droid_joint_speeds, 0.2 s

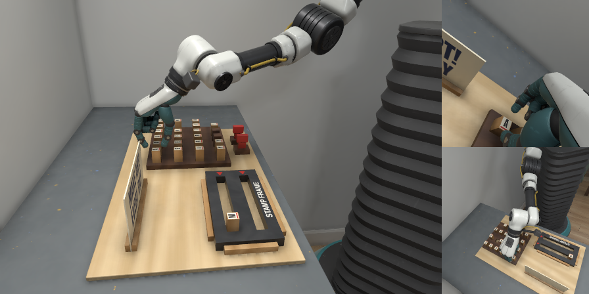R joints 32 24 46 -2 -50 38, 551 -530 72, 0 0 -100, 71 -70 0, 16, tips 15 25 124, 15 69 125, 7 43 74, -10 40 66, -22 39 60. Torso joints 448. Base. Camera 968 -13 387, -71 -54 -45, -62 79 3

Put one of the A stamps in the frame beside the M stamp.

[0.07, -0.05, -0.31, -0.07, 0.25, 0.03, 0.83, 0.000, 0.000, 0.000, 0.000, 0.000, 0.000, 0.000, 0.000, 0.000, 0.000, 0.000, 0.000, 0.000, 0.000, 0.000, 0.000, 0.000, 0.000, 0.00]
